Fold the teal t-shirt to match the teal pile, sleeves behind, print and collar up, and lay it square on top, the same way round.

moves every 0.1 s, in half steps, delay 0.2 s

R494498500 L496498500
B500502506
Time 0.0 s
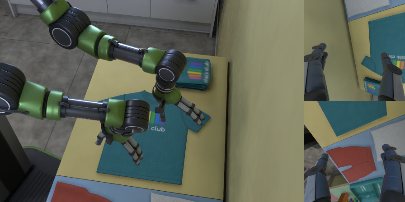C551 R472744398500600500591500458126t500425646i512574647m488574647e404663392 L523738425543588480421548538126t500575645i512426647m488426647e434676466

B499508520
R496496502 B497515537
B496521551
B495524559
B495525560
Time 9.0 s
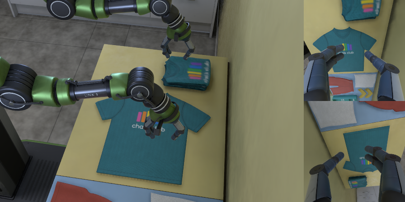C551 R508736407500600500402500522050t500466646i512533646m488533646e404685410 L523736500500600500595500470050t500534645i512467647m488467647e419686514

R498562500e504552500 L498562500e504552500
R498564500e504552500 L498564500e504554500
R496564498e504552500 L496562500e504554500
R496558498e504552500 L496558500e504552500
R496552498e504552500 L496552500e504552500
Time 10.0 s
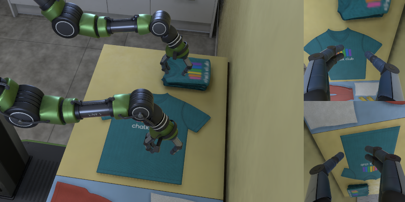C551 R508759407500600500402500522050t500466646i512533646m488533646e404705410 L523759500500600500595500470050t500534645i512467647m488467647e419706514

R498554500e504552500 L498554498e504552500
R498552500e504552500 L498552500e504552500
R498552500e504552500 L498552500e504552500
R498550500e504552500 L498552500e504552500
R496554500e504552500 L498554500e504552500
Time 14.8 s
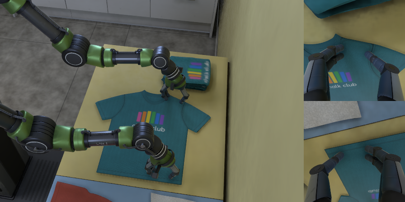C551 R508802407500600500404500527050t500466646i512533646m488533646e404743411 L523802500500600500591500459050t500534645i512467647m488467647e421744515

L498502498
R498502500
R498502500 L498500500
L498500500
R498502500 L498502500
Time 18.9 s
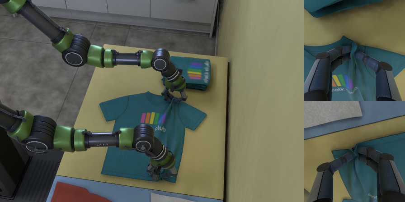C551 R509805407500600500404500527004t500492638i512514643m488514643e405742411 L523805500500600500591500459005t500508638i512487643m488487643e421744515

Rt500495504i500502502m500502502 L498500500t500504503i500498502m500498502
R498502498t500495503i500503502m500503502 Lt500504503i500498502m500497502
R498504498t500493503i500504502m500504502 L498504500t500503502
Rt500492503i500505502m500505502 L498506500i500498501
Rt500492503 L498506500500502500500t500502501
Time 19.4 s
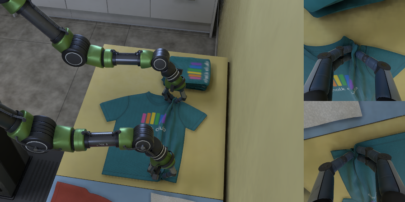C551 R508805407500600500404500527008t500489643i512514645m488514645e405742411 L523805500500600500591500459009t500512643i512486645m488486645e421744515

R496508500t500493502i500505502m500505502 Lt500503501i500498501
Rt500493502 Lm500498501
R496508500t500493502 Li500498501
Ri500504501m500504501 Lm500497501
R496508500i500504501 Lt500503501
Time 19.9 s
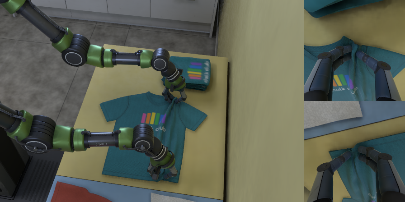C551 R509804407501600499404501527018t500481645i512517646m488517646e405742411 L523805500501600500591499458011t500514644i512486645m488486645e421743515

Rt500495501i500504501m500504501
Li500498501
hold
L496508500
Rt500498501i500501501m500502501
Rt500507498i500495499m500495499 L496506500t500497499i500502500m500502500
R496506500t500517494i500487496m500487496 Lt500488495i500509497m500509497
Rt500525488i500480492m500481492 Lt500480490i500515494m500515494
Rt500521490i500483493m500483493 Lt500481490i500515494m500515494
Ri500487495m500487495
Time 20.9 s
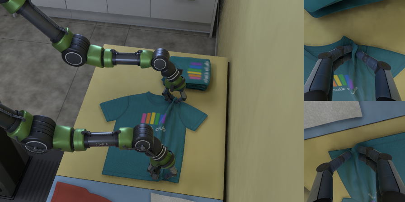C551 R508805407501600499404501527011t500486643i512514645m488514645e405742411 L523805500501600500591499458006t500511643i512488645m488488644e421744515

R498502500 Lt500485493i500513495
Rm500487495
Rt500515493i500487495m500487495 L498504500m500512495
R498504498 Lt500484492i500514494m500513495
L498506500
Rt500516492i500486494m500486494
R498506500
hold
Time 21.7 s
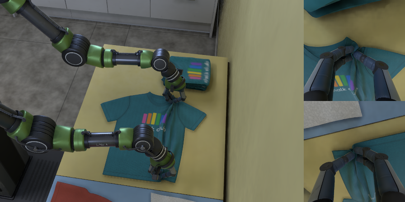C551 R508805407500600500404500527000t500493641i512508644m488509644e405742411 L523805500501600500591500458000t500506641i512491644m488491644e421743515

hold
R498504500 L496504500m500514494
R498500500 L496502500
R498496500500500498500 L496496500
R498490498 L496490500500500498500
R498482498498500496500m500485494 L496482500498498496500t500484491
R498472500498500496500t500517491 L498472500i500514494
R496466500498500494500 L498466502498498494500
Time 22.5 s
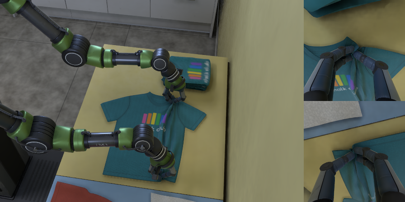C551 R508805407501600500404501528000t500493641i512508644m488508644e404743411 L523805500501600500591499458000t500506641i512492644m488492644e421744515

R496462500i500486493 L498462502
R496460500500500494500m500485493 L496460502500500494500i500514494
R498456500500500494500 L498456500500500494500
R498452500498500492500 L498452500498500492500
R498448500498500492500 L498448500498500492500t500483491
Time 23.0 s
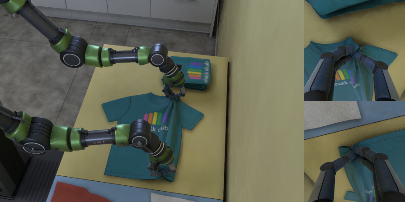C551 R508797407505600499404505528000t500493641i512507644m488508644e402745411 L523797500505600499591495459000t500506641i512492644m488492644e418746515

R498446500498500492500 L496444500498498492500
R498442500498500492500 L496442500498498492500
R498440500498500492500 L496440500498498492500i500515493m500514494
R496438500498500492500 L498438500498500492500
R496438500498500490500 L498436500498500490500
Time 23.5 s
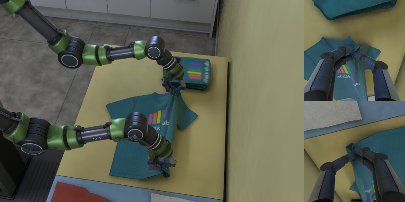C551 R508787407511599498404511528000t500493641i512507644m488508644e400746411 L523787500511599498591490460000t500506642i512492644m488492644e416747515

R496436500500500490500 L498434500498500490500
R498436500500498490500 L496434500498498490500
R498438500498498492500 L496436500498498492500
R498454500498500494500 L496454500
R498474500 L498474500500500496500
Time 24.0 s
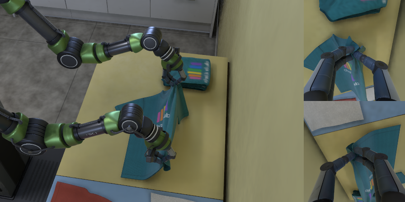C551 R508772407518598497405518527000t500493641i512507644m488507645e399747411 L523772500518598497590482461000t500506642i512492644m488492644e415748515

hold
hold
hold
hold
hold
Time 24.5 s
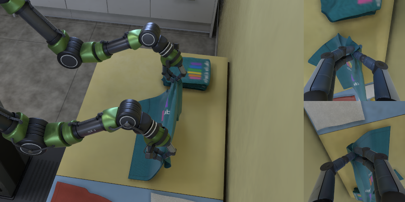C551 R508769407519598497406520527000t500493641i512507644m488507644e399746412 L523769500520598497590481461000t500506642i512492644m488492644e415747515

hold
hold
hold
hold
hold
hold
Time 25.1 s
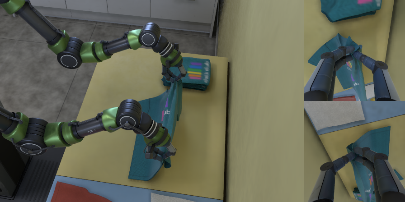C551 R508769407519598497406520527000t500493641i512507644m488507644e399746412 L523769500520598497590481461000t500506642i512492644m488492644e415748515

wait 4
R498494500 L498494500
R500488500 L500488500
R502476498500500498500 L502476500500500498500
R502466498500500496500 L504466500
R504454498 L504454498498500496500
R506444498500500496500 L506444498498500496500
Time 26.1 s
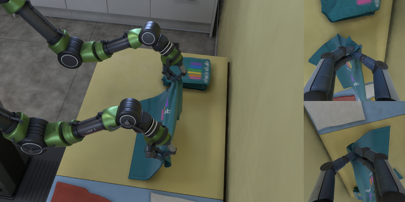C551 R509767407520598497406520527000t500493641i512507644m488507644e400746412 L524767500520598497590480461000t500506642i512492644m488492644e416747515

R508434498500502494500 L506434498498500494500
R508428496498502494500 L508428498500500494500
R508422496498502494500 L510422498500500494500
R510416496498500494500 L510418498498500494500
R510416496500500494500 L510414498498500494500
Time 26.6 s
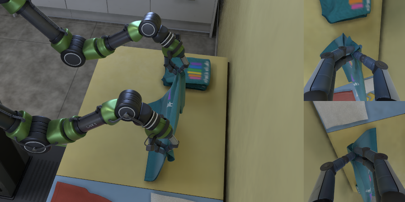C551 R511753407524597496407524528000t500493641i512507644m488507644e404743412 L526753500524597496589477461000t500506642i512492644m488492644e420744515

R510412496500500492500 L512412498498500492500
R510412496500502492500 L512412498
R510412496498502492500 L510414498498500494500
R510416496498502494500 L510416498498500494500
R508422498500502494500 L510420498498500492500
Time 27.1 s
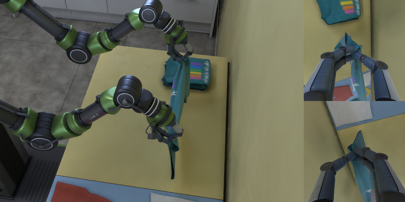C551 R514736406529596496409529528000t500493641i512507644m488507644e411737412 L529736499528596495588472461000t500506642i512492644m488492644e428738514

R508426498500502494500 L508426498
R506434498500500494500 L508432498500500494500
R506442498 L506442498
R504452498500500496500 L504450498500500496500
R502462498 L502462498
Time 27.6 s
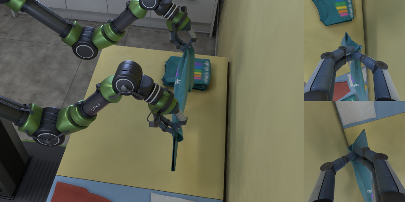C551 R516721406533594495410533529000t500493641i512507644m488507644e417731412 L531721499532595495586468461000t500506642i512492644m488492644e434732514

R502474498 L500474498
R500484498 L500484498500500498500
hold
L498496500
hold
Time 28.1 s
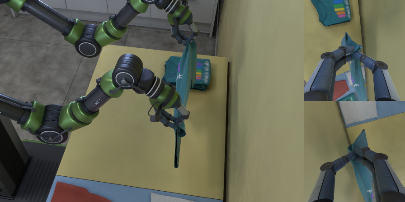C551 R517716406534594495410533529000t500494641i512507644m488507644e419729412 L532716499533594495586467461000t500506642i512492644m488492644e436730514

hold
hold
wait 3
R502496498498500498500 L502496498
R508494498 L508494498
R514494497 L514494497498498498500
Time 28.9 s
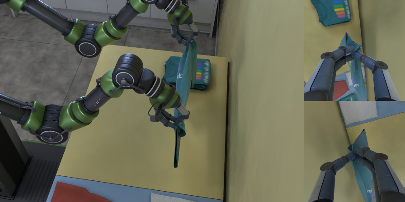C551 R517716406534594495410533529000t500494641i512507644m488507644e419729412 L532716499534594495586467461000t500506642i512492644m488492644e436730514

R516494497 L516494497
R518494497 L516496497
R518494497 L516496497500500500500
R518498497 L516496497
R518498495 L518496495
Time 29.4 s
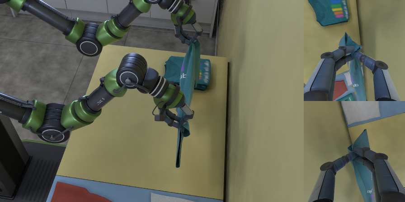C551 R521715405534594494411534529000t500494641i512507644m488507644e421726412 L536716498534594494586466462000t500506642i512492644m488492644e438728513

R520502495 L520502495
R520504495 L520506495
R514510497 L516510497
R508512498 L508512498
R498516500 L498516500
